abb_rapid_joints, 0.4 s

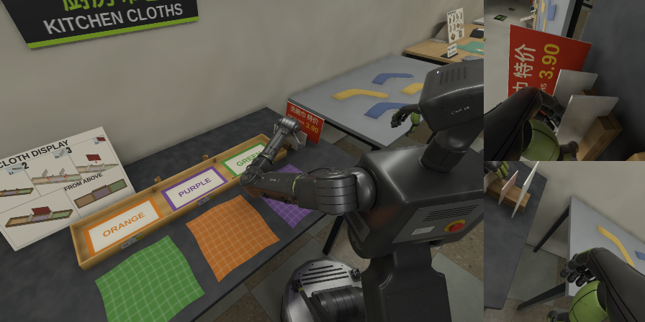R joints 102 79 -82 132 -100 76 -136, 396 -271 204, 0 1 -100, 98 19 0, 51, tips 14 14 124, 21 80 125, 4 80 125, -12 81 122, -27 83 110. L joints 50 32 -47 93 42 -56 -31, 625 130 66, 57 20 -80, -42 90 -8, 28, tips 15 -25 124, 21 -69 125, 4 -69 125, -12 -69 122, -28 -72 109. Torso joints 352. Base. Camera -306 500 764, 74 -11 -66, -16 -99 -2
T_ROB_R: MoveAbsJ [101.5,79.4,-81.5,132.1,-99.8,75.5,-136.0], vmax, fine, tool0;
T_ROB_R: g_MoveTo 51.5;
T_ROB_R: Set_thumb [14.5,13.8,124.3];
T_ROB_R: Set_index [21.0,80.2,125.3];
T_ROB_R: Set_middle [4.0,80.4,125.3];
T_ROB_R: Set_ring [-12.4,81.0,121.7];
T_ROB_R: Set_little [-27.4,83.3,109.6];
T_ROB_L: MoveAbsJ [50.4,31.7,-47.0,93.1,42.2,-56.0,-31.0], vmax, fine, tool0;
T_ROB_L: g_MoveTo 28.4;
T_ROB_L: Set_thumb [15.1,-25.1,124.3];
T_ROB_L: Set_index [20.9,-68.6,125.5];
T_ROB_L: Set_middle [4.1,-68.6,125.4];
T_ROB_L: Set_ring [-12.4,-69.0,121.6];
T_ROB_L: Set_little [-27.7,-71.5,109.2];
Set_torso [352.4];
Set_base [0.0,0.0,0.0];

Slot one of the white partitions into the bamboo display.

T_ROB_R: MoveAbsJ [101.5,79.4,-81.5,132.1,-99.9,75.5,-136.0], vmax, fine, tool0;
T_ROB_R: Set_thumb [14.6,13.6,124.3];
T_ROB_R: Set_index [21.0,80.8,125.2];
T_ROB_R: Set_middle [4.1,80.6,125.0];
T_ROB_R: Set_ring [-12.5,81.3,121.7];
T_ROB_L: MoveAbsJ [50.4,31.7,-47.0,93.0,42.2,-55.9,-31.0], vmax, fine, tool0;
T_ROB_L: g_MoveTo 17.4;
T_ROB_L: Set_thumb [15.1,-30.2,124.3];
T_ROB_L: Set_index [20.9,-61.5,125.5];
T_ROB_L: Set_middle [4.1,-62.5,125.4];
T_ROB_L: Set_ring [-12.5,-62.9,121.7];
T_ROB_L: Set_little [-27.7,-65.4,109.2];
Set_base [0.1,0.2,0.0];
